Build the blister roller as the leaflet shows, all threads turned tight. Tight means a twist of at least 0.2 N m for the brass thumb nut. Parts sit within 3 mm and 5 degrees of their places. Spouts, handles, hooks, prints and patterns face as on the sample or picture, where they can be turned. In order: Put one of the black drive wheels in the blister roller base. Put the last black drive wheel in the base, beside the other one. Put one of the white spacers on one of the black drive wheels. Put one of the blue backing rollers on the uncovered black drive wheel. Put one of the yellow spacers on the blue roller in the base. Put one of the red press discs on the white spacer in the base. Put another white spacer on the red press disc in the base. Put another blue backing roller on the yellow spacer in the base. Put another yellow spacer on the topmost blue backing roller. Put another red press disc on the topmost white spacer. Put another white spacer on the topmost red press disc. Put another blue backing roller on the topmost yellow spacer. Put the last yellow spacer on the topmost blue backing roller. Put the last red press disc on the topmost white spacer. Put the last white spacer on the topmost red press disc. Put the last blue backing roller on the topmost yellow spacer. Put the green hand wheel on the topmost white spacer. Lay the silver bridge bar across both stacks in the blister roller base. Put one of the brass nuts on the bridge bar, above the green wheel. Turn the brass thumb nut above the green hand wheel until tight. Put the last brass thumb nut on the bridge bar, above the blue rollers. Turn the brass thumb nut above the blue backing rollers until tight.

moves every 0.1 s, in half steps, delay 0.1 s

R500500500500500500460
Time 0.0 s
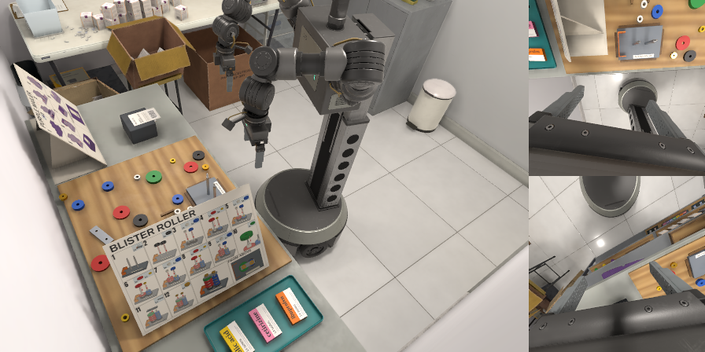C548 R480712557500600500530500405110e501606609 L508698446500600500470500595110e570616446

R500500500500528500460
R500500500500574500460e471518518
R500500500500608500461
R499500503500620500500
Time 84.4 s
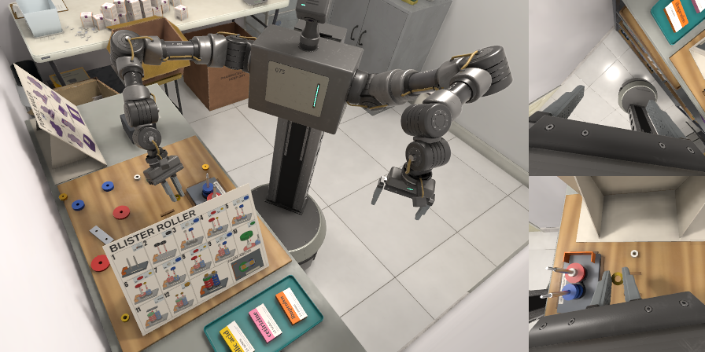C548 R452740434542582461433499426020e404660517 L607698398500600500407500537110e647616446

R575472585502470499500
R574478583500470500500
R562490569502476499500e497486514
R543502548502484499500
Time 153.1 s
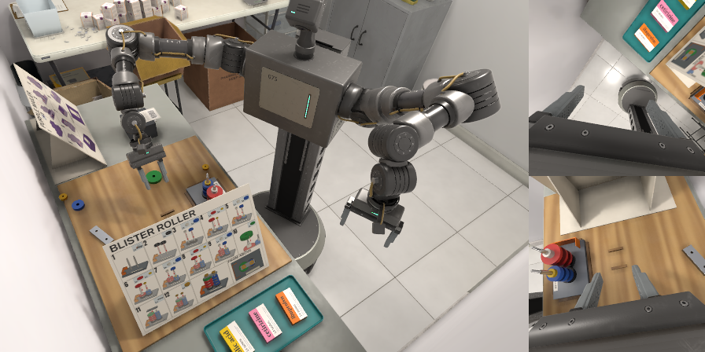C548 R432740444533582453417501444052e394668537 L582698378500600500413500550110e628617420

R379526493500538500500
R376528493498540501500e498512508
R376530493499538503500
R376528493499538503500
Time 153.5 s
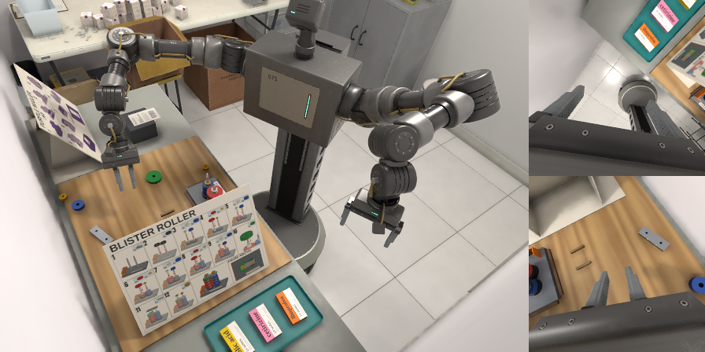C548 R404746442517582445404501471029e394671540 L582698378500600500413500550110e628617420

R377532494500538500500
R377534494500540500500
R382536494500538500500
R390538491499536503500
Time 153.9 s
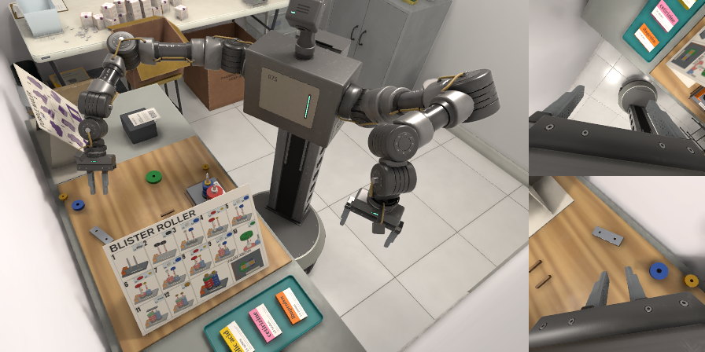C548 R379752440502582443400501497029e394675537 L582698378500600500413500550110e628617420

R409538492499530503525
R438534494498520501500
R469522497498510501500
R489512498
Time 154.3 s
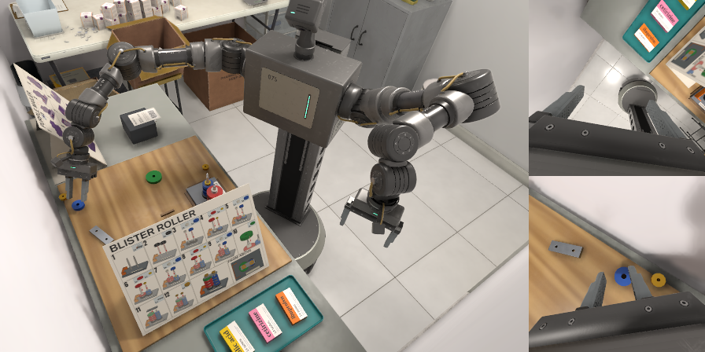C548 R360760439491582443401500517047e395681531 L582698378500600500414500550110e628617420

hold
hold
hold
hold
hold
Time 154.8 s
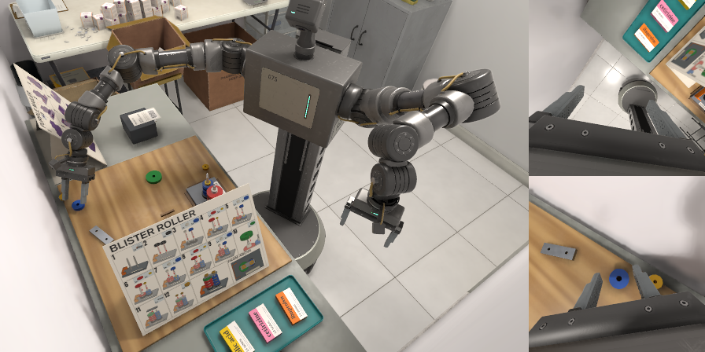C548 R359761439489582443402500519054e395682530 L582698378500600500413500550110e628617420

R501508502
R503520501502502499500
R502530499
R501530497500500500500
R500524500
